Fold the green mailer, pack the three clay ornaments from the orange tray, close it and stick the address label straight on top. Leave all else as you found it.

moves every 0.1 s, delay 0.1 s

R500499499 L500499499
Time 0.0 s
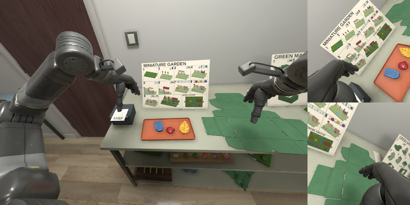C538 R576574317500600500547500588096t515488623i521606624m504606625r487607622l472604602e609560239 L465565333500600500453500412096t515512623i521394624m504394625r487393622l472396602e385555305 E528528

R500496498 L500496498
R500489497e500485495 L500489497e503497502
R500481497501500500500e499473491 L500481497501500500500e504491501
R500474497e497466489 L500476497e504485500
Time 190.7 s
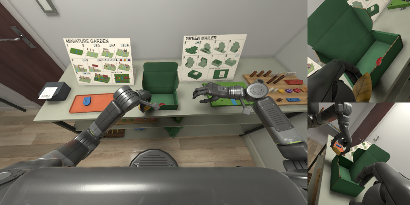C558 R556620327453587517419450530036t514521624i524573626m506572625r490540566l478539560e616603240 L487627326499600500461500408051t515488624i524420625m506423625r490458558l478458552e420624274 E500555

L526499548500512499500e514480533
L517514536500508499500e504488519
L507530522500504499500
L501539509
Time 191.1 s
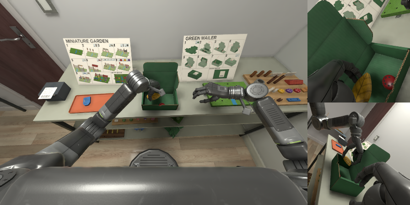C558 R556620326453587517419450531036t514521624i524573626m506572625r490540566l478539560e616602240 L495633341499600499449499414051t514488624i524420625m506423625r490458558l478458552e424619282 E500555

L498538503
L498532500
L498522499t502492499
L498511499
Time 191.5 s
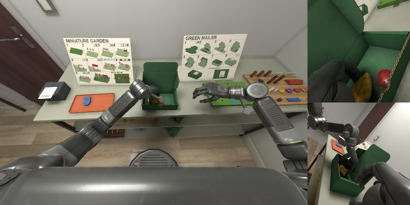C558 R556620326453587517419450530036t514521624i524573626m506572625r490540566l478539560e616602240 L496646342500600499449499414051t515488624i524420625m506423625r490458558l478458552e423622277 E500555

hold
L499500500
hold
Lt500494500i500503500m500502500
Lt500498500i500501500m500501500
Lt500501500i500499500m500499500
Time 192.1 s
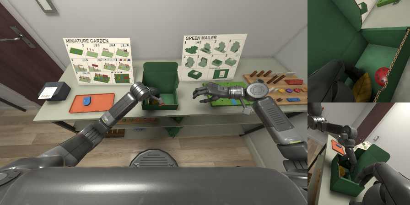C558 R556620326453587517419450530036t514521624i524573626m506572625r490540566l478539560e616602240 L495647342500600500449500414052t516488624i524420625m506423625r490458558l478458552e423623276 E500555

Lt500501500i500498500m500498500
Lt500501500i500498500m500498500
Lt500502500i500497500m500497500
Lt500505500i500494500m500492500r500500501l500501501
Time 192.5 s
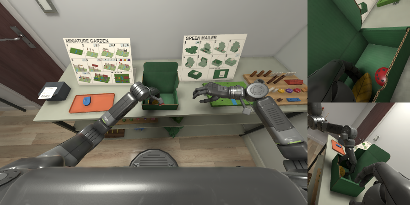C558 R556620326453587517419450530036t514521624i524573626m506572625r490540566l478539560e616603240 L495647342500600500449500414055t515490624i524418625m506422625r490458558l478458552e423623276 E500555

Lt500503500i500493500m500490500r500500503l500502504
Lm500491500r500501504l500500503
Lm500493500l500500503
Li500501500m500495501r500500502
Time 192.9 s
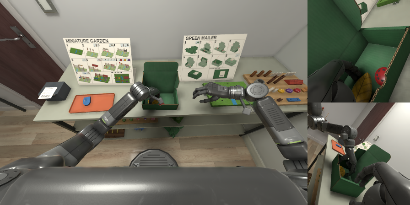C558 R556620326453587517419450530036t514521624i524573626m506572625r490540566l478539560e616602240 L495647342500600499449500414066t515493624i524411625m506413624r490459561l478459555e423623276 E500555

Li500502500m500497501r500500502l501500502
Lt500499500m500499501r500500502
Lr500500502
L499498500500500500500i500501500m500501501r500500502l500501501
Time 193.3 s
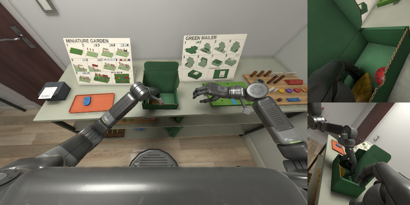C558 R556620326453587517419450530036t514521624i524573626m506572625r490540566l478539560e616603240 L495647342500600500449500414066t515493624i524413625m506410625r490459564l478459557e423623276 E500555

L499491500
L499479500m500502500
L499463499m500503499r500501501l501500501
L498451496
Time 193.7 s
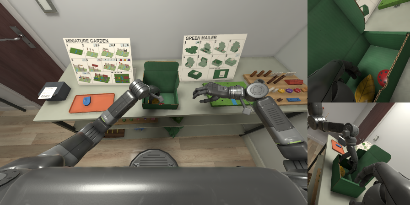C558 R556620326453587517419450530036t514521624i524573626m506572625r490540566l478539560e616602240 L495638342500600500449500414065t515493624i524414625m506412625r490459565l478460559e423621279 E500555

L490456485500502500500l500500501
L479467473500503500500l500501501
L468480465500505500500
L463487460500506500500
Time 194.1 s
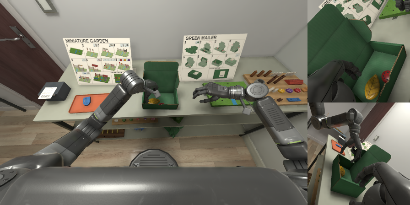C558 R556620326453587517419450531036t514521624i524573626m506572625r490540566l478539560e616602240 L487624332500600501446501416064t515493624i524414625m506413625r490460566l479461560e417619279 E500555

L461491459499506500500
L460492460499506500500
L456494466499507500500
L451497475499508501500
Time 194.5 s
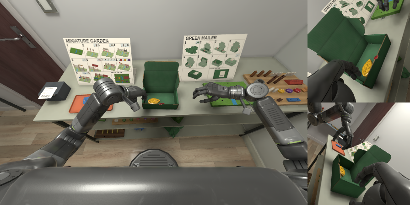C558 R556620326453587517419450530036t514521624i524573626m506572625r490540566l478539560e616603240 L471620317500600501438501421064t515493624i524414625m506414625r490460566l479461560e400618268 E500555

L447500490499508500500
L445503503499508500500
L445505513499508500500
L447505519500508500500
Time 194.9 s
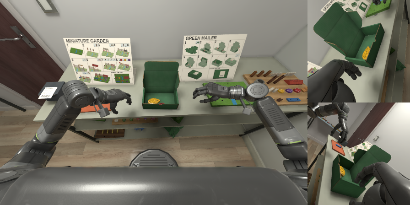C558 R556620327453587518419450530036t514521624i524573626m506572625r490540566l478539560e616603240 L449621316500600500429500429064t515493624i524414625m506414625r490460566l479461560e380609254 E500555

L448506521500508500500
L448506521500508500500
L448506521500508500500
L448506521500508500500e493489498
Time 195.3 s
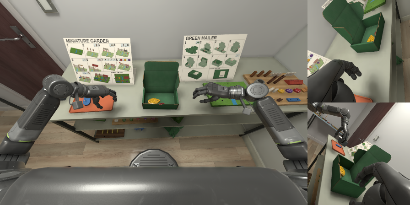C558 R556620326453587517419450530036t514521624i524573626m506572625r490540566l478539560e616603240 L427624325501600500421500438064t515493624i524414625m506414625r490460566l479461560e372600248 E500555

L448506521500508501500e496493503
L449506521500508501500
L449506521500508501500
L450506520501508500500
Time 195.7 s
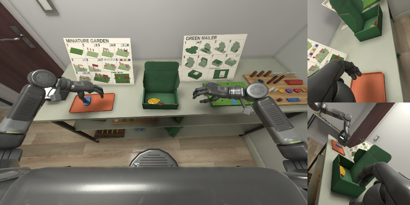C558 R556620326453587517419450530036t514521624i524573626m506572625r490540566l478539560e616603240 L405627334500600499415500448064t515493624i524414625m506414625r490460566l479461560e371597252 E500555

L449506520501508500500
L449506520500507501500
L457505518500506501500
L464504515500506501500
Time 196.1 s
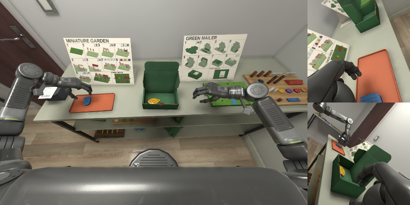C558 R556620326453587518419450530036t514521624i524573626m506572625r490540566l478539560e617603240 L384629343501600500410501457064t515493624i524414625m506414625r490460566l479461560e372594262 E500555

L479502508
hold
hold
hold
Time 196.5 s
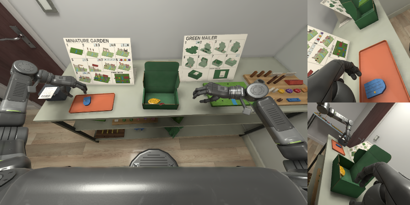C558 R556620326453587517419450530036t514521624i524573626m506572625r490540566l478539560e617603240 L379630345500600500408500460064t515493624i524414625m506414625r490460566l479461560e373592266 E500555

hold
hold
L501499500
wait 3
L501506500t500499500i500501500m500501500
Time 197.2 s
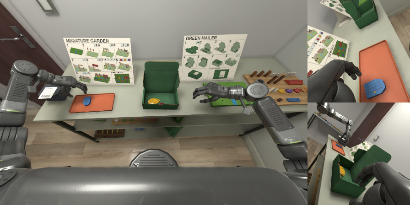C558 R556620326453587517419450530036t514521624i524573626m506572625r490540566l478539560e616603240 L379630345500600500408500460064t515493624i524414625m506414625r490460566l479461560e373592266 E500555

L500512500
L500510500
hold
hold
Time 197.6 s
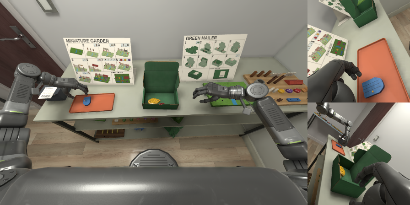C558 R556620326453587517419450530036t514521624i524573626m506572625r490540566l478539560e617603240 L379634345500600500408500460063t515492624i524414625m506414625r490460566l479461560e374593265 E500555

L501499499
hold
L501500499
L507507498
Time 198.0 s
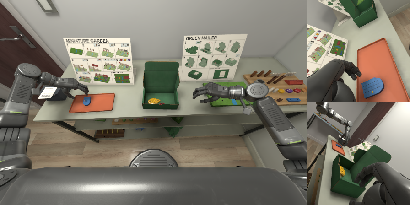C558 R556620326453587517419450530036t514521624i524573626m506572625r490540566l478539560e616603240 L379634345500600500408500460063t515492624i524414625m506414625r490460566l479461560e374594265 E500555

L513514497500499500500
L513517497
L508516498500499500500
L503514499
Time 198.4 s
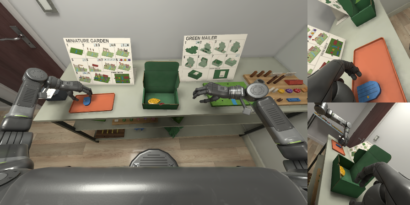C558 R556620326453587517419450530036t514521624i524573626m506572625r490540566l478539560e616603240 L384640344500600500409500459063t515492624i524414625m506414625r490460566l479461560e375597263 E500555

L501514499
L500514500
L500513500
L500508499
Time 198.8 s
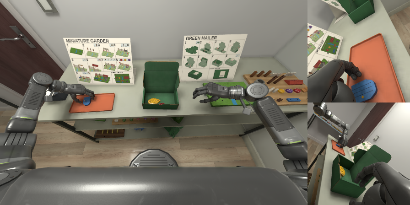C558 R556620326453587517419450530036t514521624i524573626m506572625r490540566l478539560e616603240 L384647344500600500409500458063t515492624i524414625m506414625r490460566l479461560e376599263 E500555

hold
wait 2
Lt500494500i500506500m500505500
hold
Li500505500
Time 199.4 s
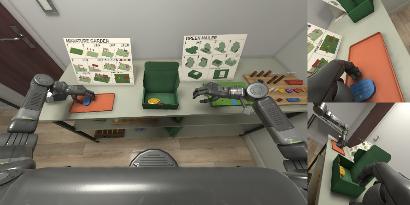C558 R556620326453587517419450530036t514521624i524573626m506572625r490540566l478539560e616603240 L384647344500600500409500458058t515490624i524417625m506417625r490460566l479461560e376599263 E500555

Lt500495500i500505500m500504500
Li500505500m500504500
Lt500496500i500505500m500504500
Lt500495500i500505500m500504500
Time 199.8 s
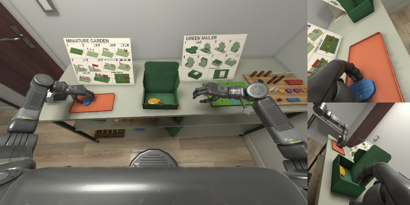C558 R556620326453587517419450530036t514521624i524573626m506572625r490540566l478539560e616603240 L384647344500600500409500458049t515486624i524422625m506422625r490460566l479461560e376599263 E500555

Li500505500m500504500
Lt500496500i500505500m500504500
Lt500501500i500505500m500499500
Li500505500
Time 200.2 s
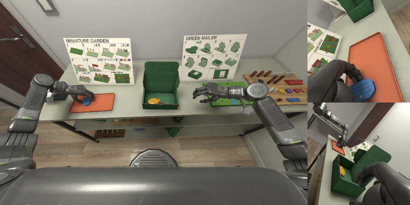C558 R556620327453587517419450530036t514521624i524573626m506572625r490540566l478539560e616603240 L384647344500600500409500458043t515484624i524427625m506426625r490460566l479461560e376599263 E500555

Li499505500
Lt500495500i499501500m500502500l500500499
Lt501490499i499502499m500504499r500500497l501500497
hold
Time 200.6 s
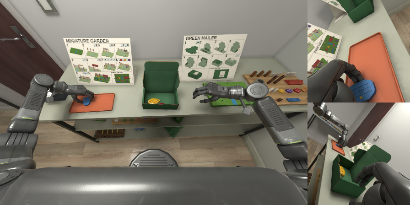C558 R556620327453587517419450530036t514521624i524573626m506572625r490540566l478539560e616603240 L384647344500600500409500459043t515485624i524429626m506425625r490460566l478461559e376599263 E500555

Li500504499m500503500r500500497l501499497
Lr500500497l501500497
Lr500500497l500500498
Lt500493499r500500497l500500498
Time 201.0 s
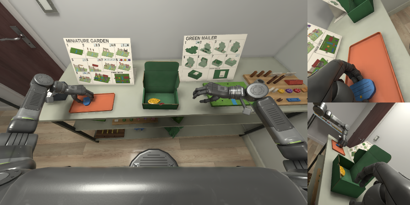C558 R556620326453587517419450530036t514521624i524573626m506572625r490540566l478539560e616603240 L384647344500600500409500458041t515483624i524428625m506426625r490460561l479461555e376599263 E500555

L500499500
L500496500
L500490500r500499499l500499499
L501483500
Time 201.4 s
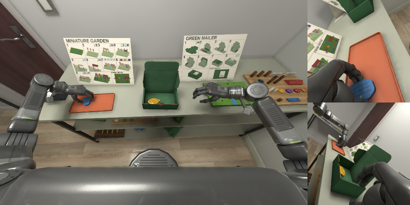C558 R556620326453587517419450531036t514521624i524573626m506572625r490540566l478539560e617603240 L384646343500600500409500459041t515483624i524428625m506426625r490460559l479461554e376599262 E500555

L501478500
L500476500r500499499l500499499
L500480500
L500489500
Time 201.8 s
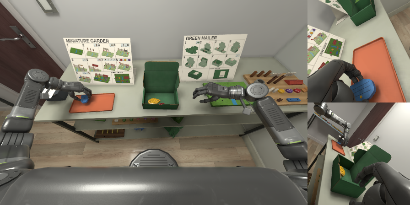C558 R556620326453587517419450530036t514521624i524573626m506572625r490540566l478539560e616602240 L384637344500600500409500458041t515483624i524428625m506426625r490459558l478459553e374596263 E500555

Lm500504499r499499499
hold
hold
L517496495500497500500
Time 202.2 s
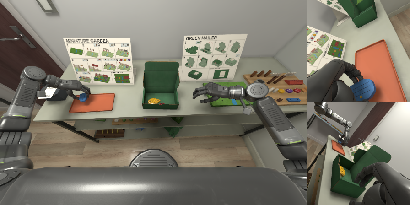C558 R556620326453587517419450530036t514521624i524573626m506572625r490540566l478539560e617603240 L384636344500600500409500459041t515483624i524429625m506426625r490458557l478459552e374596263 E500555

L535493489500494500500
L547490485500493500500
L551489484500492500500
L553489484500491500500
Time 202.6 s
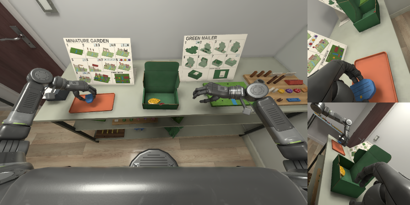C558 R556620326453587517419450530036t514521624i524573626m506572625r490540566l478539560e616603240 L401633338499600500414499450041t515483624i524429625m506426625r490458557l478459552e373599255 E500555

L554489484500491499500
L554489485500492499500
L554490484500492499500
L554490484500491500500
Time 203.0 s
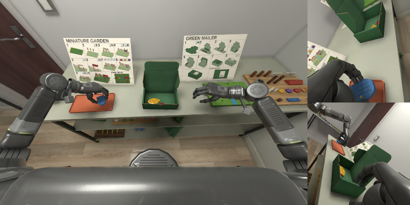C558 R556620326453587517419450530036t514521624i524573626m506572625r490540566l478539560e616603240 L424628331500600500420500439041t515483624i524429625m506426625r490458557l478459552e374602251 E500555

L554489485500491500500
L554490487500491499500
L554492491500491499500
L554494497499491499500
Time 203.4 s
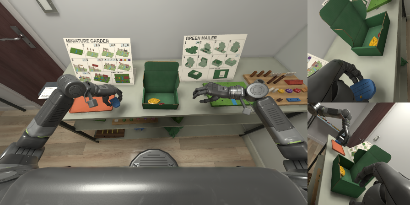C558 R556620327453587517419450530036t514521624i524573626m506572625r490540566l478539560e616603240 L447625326500600500429500429041t515483624i524429625m506426625r490458557l478459552e381609258 E500555

L555495503499491499500e542521533
L555498509500491500500e548519534
L555500513500491500500
L553501515500491500500
